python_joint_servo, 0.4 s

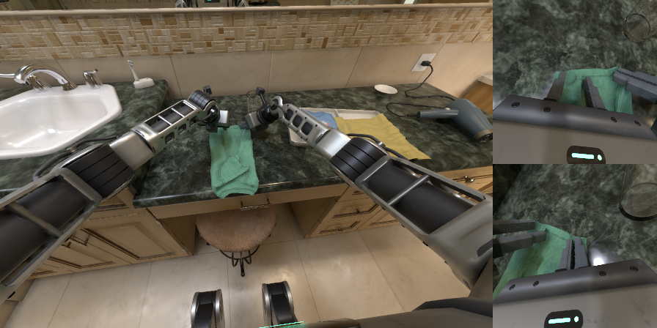R joints 62 8 -48 37 -107 45 -28, 702 -56 20, 52 54 -66, 61 -78 -15, 4. L joints 67 4 -65 46 -140 55 29, 693 39 28, 60 -14 -79, -23 -97 0, 35. Torso joints 316. Base. Head -6 48. Camera 118 -8 433, 67 -7 -74, -10 -99 0
right.servo_j([1.080, 0.144, -0.844, 0.646, -1.865, 0.790, -0.483])
right.gripper.move(0.004)
left.servo_j([1.168, 0.076, -1.130, 0.803, -2.435, 0.964, 0.500])
left.gripper.move(0.035)
torso.move(0.316)
base.move(0.000, 0.000, 0.000)
head.move(-0.104, 0.836)

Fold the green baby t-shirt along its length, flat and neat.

right.servo_j([1.081, 0.141, -0.843, 0.638, -1.864, 0.789, -0.487])
right.gripper.move(0.006)
left.servo_j([1.162, 0.059, -1.133, 0.761, -2.440, 0.936, 0.498])
left.gripper.move(0.021)
